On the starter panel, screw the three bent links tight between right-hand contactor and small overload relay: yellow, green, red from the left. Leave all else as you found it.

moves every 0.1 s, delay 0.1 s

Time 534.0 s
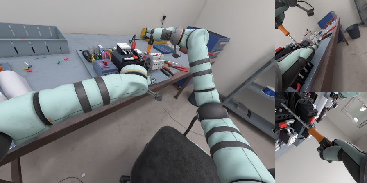C541 R517525371429511570430495429000t531563578i519534555m504533552e584559301 L530578335525594523479528406025t547413563i522379581m504372586e455551257 E472515

R492497492501476501500 Lm500499499
Lm500499499
hold
hold
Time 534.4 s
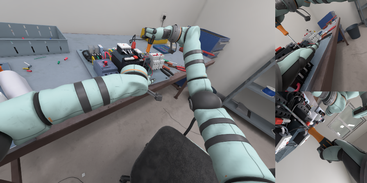C541 R515524369416509553446495416000t531563578i519534555m504533552e577553304 L530578335525594522479528406025t547413563i522379581m504372586e456551257 E472515

Lm500499498
hold
Lm500498498
R499500498 Lm500499500
hold
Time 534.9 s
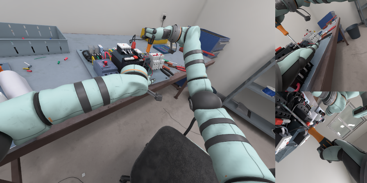C541 R515525369416510553446495416000t531563578i519534555m504533552e577553304 L530578335525594522479528406025t547413563i522379581m504371586e456551257 E472515

Lm500498498
Lm500498497
hold
R500499497 Lm500499498
R501500497e492503502 Lm500498497
R501502498500499500500e490504502 Lm500499498
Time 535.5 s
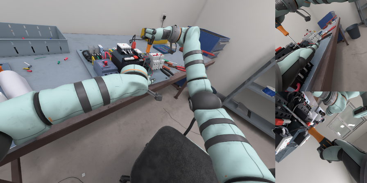C541 R515525369416510553446495416000t531563578i519534555m504533552e576555304 L530578335525594522479528406025t547413563i522379581m504372587e456551257 E472515

R499503498e492503501 Lm500499498
R502503501500510499500e506516497
R507504505500528499500
R512504508500540500500
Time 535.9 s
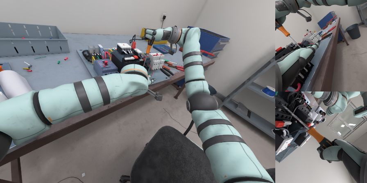C541 R516526370422511562437495422000t531563578i519534555m503534553e580561302 L530577335525594523479528406024t547413563i522379581m504373589e456551257 E472515

R515504507501544500500
R515504504502544500500e529518485
R514504501503544500500e515514490
R513503499503544500500e496515497
